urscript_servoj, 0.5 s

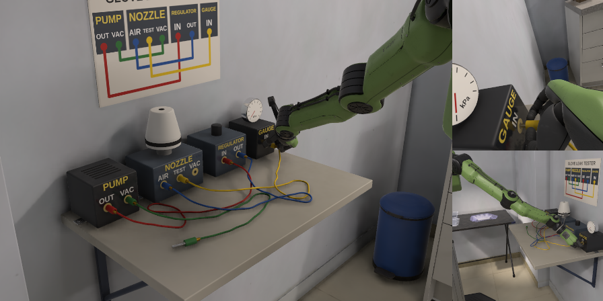R joints 14 50 26 -32 150, 335 -794 38, 61 -46 -64, -72 -66 -21, 2, tips 12 35 105, 18 59 109, 7 46 61, -10 43 55. Torso joints 856. Base. Camera 374 577 570, 6 -93 -37, -100 -6 -1
servoj([0.2499, 0.8692, 0.4515, -0.5575, 2.6093])
rq_move(249)
set_thumb([0.012, 0.035, 0.105])
set_index([0.018, 0.059, 0.109])
set_middle([0.007, 0.046, 0.061])
set_ring([-0.010, 0.043, 0.055])
set_torso([0.856])
set_base([0.000, 0.000, 0.0000])

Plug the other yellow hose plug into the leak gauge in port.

servoj([0.1617, 0.8856, 0.5534, -0.5587, 2.6333])
rq_move(255)
set_thumb([0.020, 0.056, 0.092])
set_index([0.023, 0.036, 0.093])
set_middle([0.007, 0.045, 0.063])
set_ring([-0.010, 0.042, 0.056])
set_base([0.000, 0.000, 0.0014])
